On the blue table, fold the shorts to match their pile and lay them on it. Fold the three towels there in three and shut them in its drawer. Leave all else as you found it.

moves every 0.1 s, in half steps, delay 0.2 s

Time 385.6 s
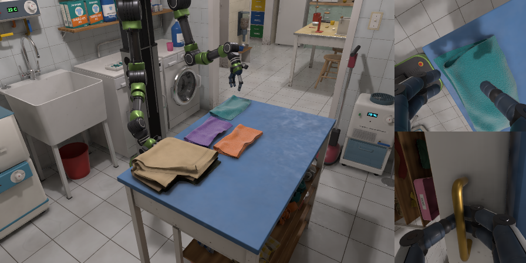C530 R454713558579529446524404483000t500495641i512503642m488503642e407641662 L556665676501600500540500408057t500538645i512464647m488464647e490638749

Rt500514492i500493497m500494497
Rt500521486i500488493m500488493 L500500503
Rt500522486i500487493m500487493
Rt500523486i500486493m500486493
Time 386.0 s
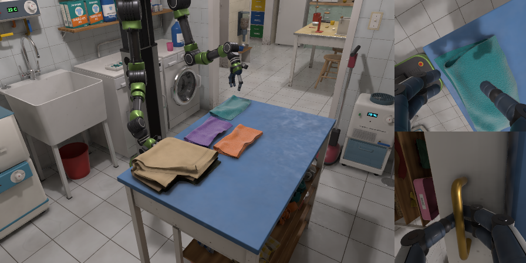C530 R454713558579529446524404483000t500494642i512502642m488503642e407641662 L556665676501600500540500408057t500538645i512464647m488464647e490638749

hold
Ri500487493
Ri500486493m500487493
Rt500523486
hold
Rt500523485i500486492m500486493
hold
Rt500524485m500486492
hold
R495492503
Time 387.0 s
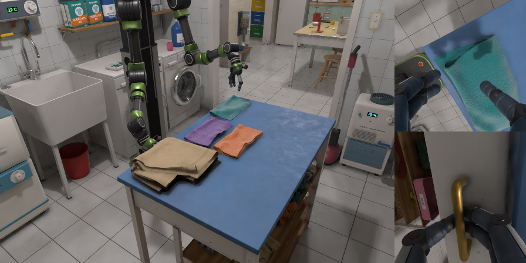C530 R454713558579529446524404483000t500496642i512500642m488500642e407641662 L556665676501600500540500408057t500538645i512464647m488464647e489638749

R490492507m500486492
R484492511
R475492517
R467492523i500485491
R461492527
R456492531
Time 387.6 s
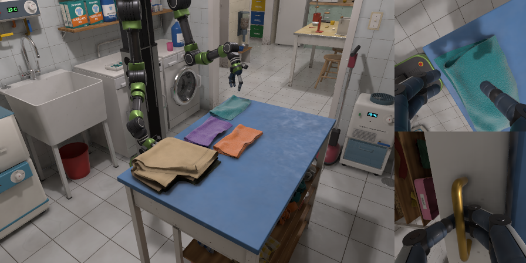C530 R453713559579529446524404483000t500496642i512500642m488500642e407641664 L556665676501600500540500408057t500538645i512464647m488464647e489638749

R452492533
R451492534498500501500
R451492534
R452492533
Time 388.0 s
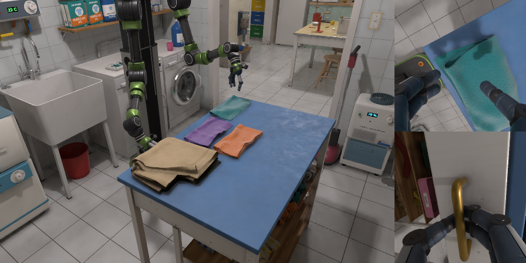C530 R446713563579529446524404483000t500496642i512500642m488500642e406642668 L556665676501600500540500408057t500538645i512464647m488464647e489638749

R452492533
R452492533
R451492534
R451492534
